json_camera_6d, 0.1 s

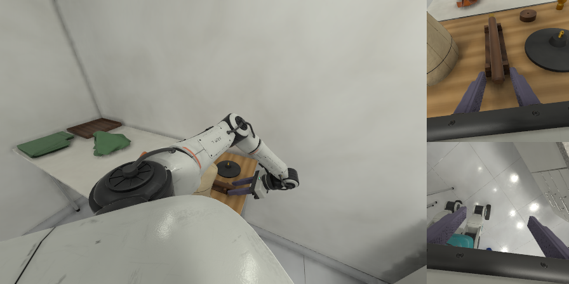R 352 293 -126, 0 86 50, 34 47 -81, 128. L 95 223 687, -73 34 59, 42 -45 79, 50. Base. Head 70 30. Camera 565, 0 -86 -50
{"right": {"position": [0.352, 0.293, -0.126], "rotation": [0.941, -0.171, 0.293, 0.339, 0.473, -0.813], "gripper": 0.128}, "left": {"position": [0.095, 0.223, 0.687], "rotation": [-0.532, -0.826, -0.186, 0.425, -0.450, 0.785], "gripper": 0.050}, "base": [0.000, 0.000, 0.000], "head": [1.223, 0.526]}

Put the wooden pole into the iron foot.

{"right": {"position": [0.352, 0.293, -0.126], "rotation": [0.941, -0.171, 0.293, 0.339, 0.473, -0.813], "gripper": 0.128}, "left": {"position": [0.093, 0.225, 0.689], "rotation": [-0.533, -0.826, -0.186, 0.424, -0.451, 0.785], "gripper": 0.050}, "base": [0.000, 0.000, 0.000], "head": [1.222, 0.526]}
